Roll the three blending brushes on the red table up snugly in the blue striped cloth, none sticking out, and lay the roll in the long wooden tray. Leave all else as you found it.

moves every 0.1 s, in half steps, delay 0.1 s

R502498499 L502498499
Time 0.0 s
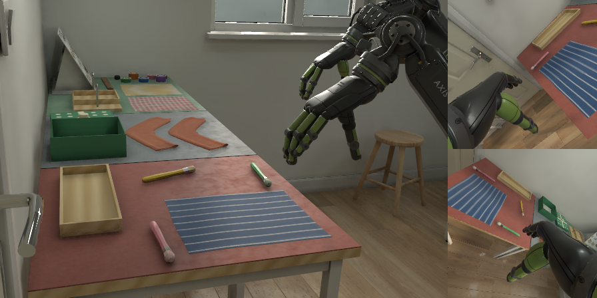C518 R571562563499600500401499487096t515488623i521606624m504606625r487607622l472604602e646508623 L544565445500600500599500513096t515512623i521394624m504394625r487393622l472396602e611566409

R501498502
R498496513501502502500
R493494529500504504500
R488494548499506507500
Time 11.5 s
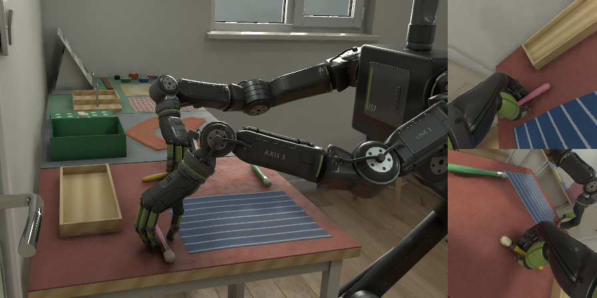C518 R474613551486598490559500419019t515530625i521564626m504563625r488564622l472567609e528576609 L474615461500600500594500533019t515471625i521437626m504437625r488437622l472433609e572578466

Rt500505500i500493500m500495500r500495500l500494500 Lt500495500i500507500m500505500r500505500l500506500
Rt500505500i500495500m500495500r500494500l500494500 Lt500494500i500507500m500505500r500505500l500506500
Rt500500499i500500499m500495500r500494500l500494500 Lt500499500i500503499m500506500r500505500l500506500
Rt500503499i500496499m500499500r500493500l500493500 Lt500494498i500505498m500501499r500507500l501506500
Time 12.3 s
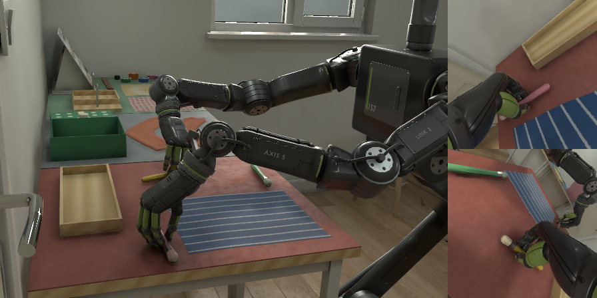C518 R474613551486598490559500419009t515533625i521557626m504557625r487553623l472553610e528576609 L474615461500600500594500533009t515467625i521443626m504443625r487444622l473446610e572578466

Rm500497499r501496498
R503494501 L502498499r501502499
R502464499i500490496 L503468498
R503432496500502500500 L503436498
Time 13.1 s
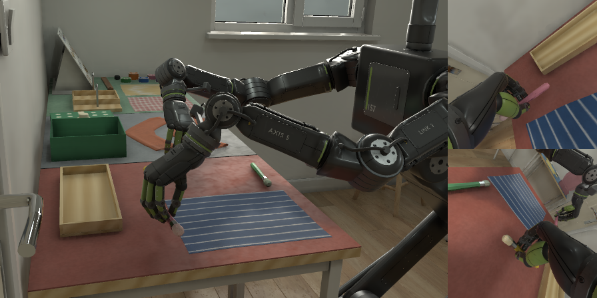C518 R477601546485599493545500411008t515534625i522557626m504557625r488551622l472553609e527575611 L477600460500600500594500533009t516467625i521442626m504443625r488445622l473446609e572574464

R538496433499558503500 L592496444500508500500
R539498435501556502500 L597498444500508500500
R540498436500556500500 L597498444502508499500
R540498436498558501500 L595498444502510499500e587510442
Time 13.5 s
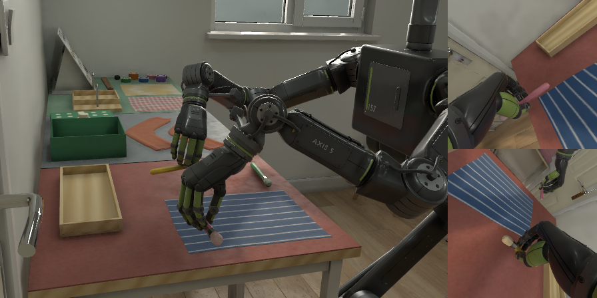C518 R485601532482598500505501400008t514535625i522557626m504557625r488550621l472553609e530583611 L496599448499600499596501528009t516467625i521442626m504443625r488445622l473446610e587580449

R538498437498558501500t503515495r500499499 L595498444502510499500e591502445
R537498436498558501500 L588498448502508499500
R536498438500556500500 L556498469
R536498438500556500500
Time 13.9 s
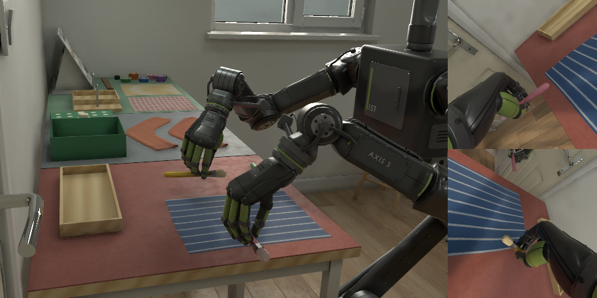C518 R493601518484598507462500407008t515535624i522558626m504557625r488549621l472553609e532586603 L515599436499600500598501522009t516467625i521442626m504443625r488445622l473446609e607581438

R535496439499558503500 L501498502
R535498439499558503500
R536498438501556502500e517474415 Lt499485495i500510496r500501499
R537500440501556502500e511452421
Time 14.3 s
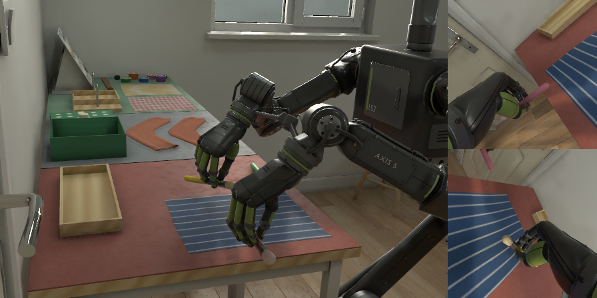C518 R501601505488598513427500432008t515535624i522558626m504557625r488549620l472553609e535586587 L516599436499600500598500522009t516467625i521442626m504443625r488445622l473446609e609581437

R533504445499550503500t503514495i498488495e512446427
R531512448498542501500e517452433
R527528458500526500500e517466449
R521538468e512478468
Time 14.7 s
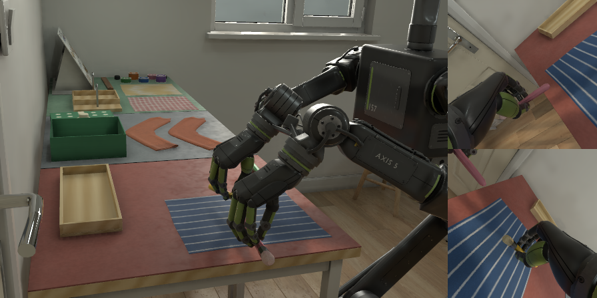C518 R508604492493598517408500460008t515534624i521557626m504557625r488549620l472553609e538576571 L516599436500600500598500522009t515467624i521442626m504442625r487444621l473446609e609581437

R514538481e505486488
R507532492e500490496
R503518498e500496500
R503504501
